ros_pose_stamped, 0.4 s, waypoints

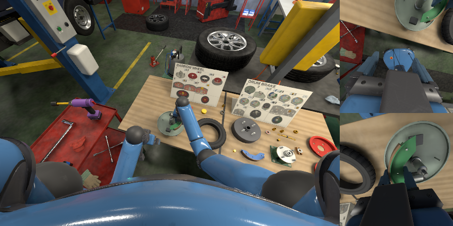R 517 -55 115, 0 -1 -100, 28 96 0, 38. L 334 123 220, 25 -9 -96, -19 -98 5, 94. Base. Camera 99 2 892, 53 2 -85, 3 -100 0
right_pose: {position: {x: 0.5168, y: -0.0549, z: 0.1151}, orientation: {x: 0.139, y: 0.990, z: -0.002, w: 0.002}}
right_gripper: {position: 0.0381}
left_pose: {position: {x: 0.3336, y: 0.1232, z: 0.2198}, orientation: {x: 0.987, y: -0.092, z: 0.128, w: 0.035}}
left_gripper: {position: 0.0940}
base: {forward: 0.0000, left: 0.0000, turn_left: 0.000}

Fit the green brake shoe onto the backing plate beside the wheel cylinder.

right_pose: {position: {x: 0.5152, y: -0.0581, z: 0.0894}, orientation: {x: 0.139, y: 0.990, z: -0.002, w: 0.002}}
right_gripper: {position: 0.0003}
left_pose: {position: {x: 0.3335, y: 0.1231, z: 0.2198}, orientation: {x: 0.987, y: -0.092, z: 0.128, w: 0.035}}
base: {forward: 0.0000, left: 0.0001, turn_left: 0.000}
